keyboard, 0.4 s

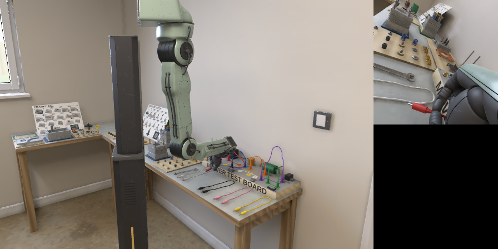R 158 638 1513, -12 98 15, -15 -17 98, 0, tips 23 46 129, 25 63 131, 8 53 79, -13 49 71. Base. Camera 671, 0 23 97, 100 0 0

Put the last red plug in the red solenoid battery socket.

> d4 r24 w2 i1 q1 l5 thumb 2 11 -7 index 2 -9 -7 middle 0 1 -1 ring 0 1 -2
